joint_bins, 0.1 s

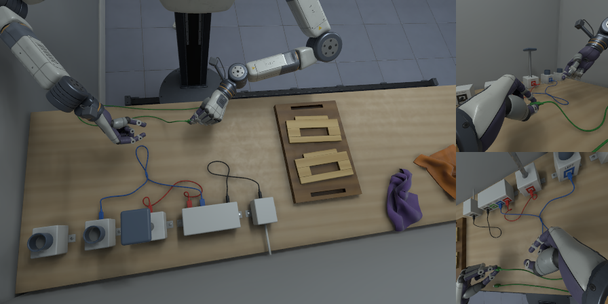R joints 49 69 -60 107 96 -52 74, 502 -219 139, -19 85 -49, 74 -20 -64, 8, tips 15 30 124, 15 64 126, 6 43 74, -10 41 66, -21 39 59. L joints 48 39 -92 117 -38 -37 130, 463 -53 98, 24 -75 -62, -85 14 -51, 0, tips 15 -38 124, 16 -55 126, 7 -45 63, -10 -41 57, -21 -41 51. Torso joints 707. Base. Camera 826 -81 907, -27 16 -95, 14 98 13

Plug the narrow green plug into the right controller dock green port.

134 124 121 130 123 130 136 20 128 128 128 128 128 128 128 128 128 128 128 128 128 128 128 124 119 134 116 102 135 138 0 128 128 128 128 128 128 128 128 128 128 128 128 128 128 128 128 128 128 128
